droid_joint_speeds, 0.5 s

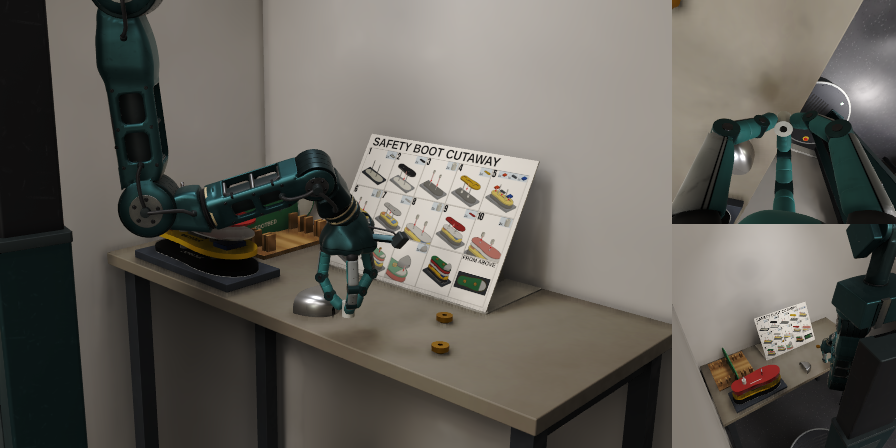R joints 31 -3 111 23 -75 143, 386 -136 123, 0 -1 -100, -99 -11 0, 16, tips 0 -17 152, 15 8 152, -13 7 152. Torso joints 756. Base. Camera -418 -1321 662, 53 80 -27, 84 -55 0

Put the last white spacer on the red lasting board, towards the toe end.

[-0.57, -0.07, 0.39, 0.02, -0.31, 0.12, 0.99, 0.000, 0.000, 0.000, 0.000, 0.000, 0.000, 0.000, 0.000, 0.000, 0.000, 0.000, 0.000, 0.000]
